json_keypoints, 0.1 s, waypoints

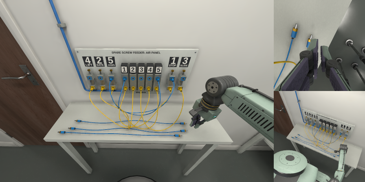R 551 -298 105, 4 -1 -100, -93 -36 -4, 4. Base. Head 0 38. Camera 242 0 559, 79 0 -61, 0 -100 0
{"arm": {"points": [545.2, -296.9, 225.2, 561.8, -294.0, 105.7, 539.2, -302.7, 104.8]}, "base": [0.0, 0.0, 0.000], "head": [0.000, 0.661]}

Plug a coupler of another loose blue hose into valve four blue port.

{"arm": {"points": [553.9, -270.8, 167.0, 567.6, -273.0, 47.1, 540.6, -275.7, 47.1]}, "base": [0.5, -0.1, 0.000], "head": [-0.006, 0.661]}
